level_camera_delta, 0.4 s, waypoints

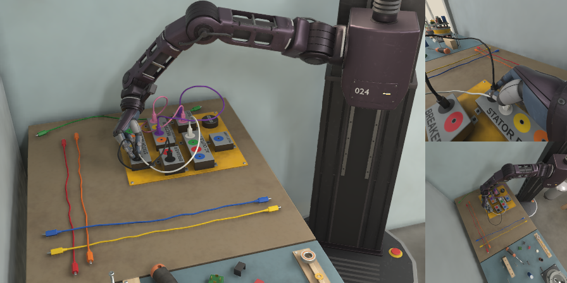R -208 786 1161, 43 76 -49, -75 1 -66, 0, tips 17 39 102, 13 56 107, 6 38 52, -9 37 47, -19 35 42. Base. Camera 829, -1 55 84, 100 1 0

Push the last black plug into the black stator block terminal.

R505508504502510499501t500525484i508458478m500500500r500500501l501499501 B501500500
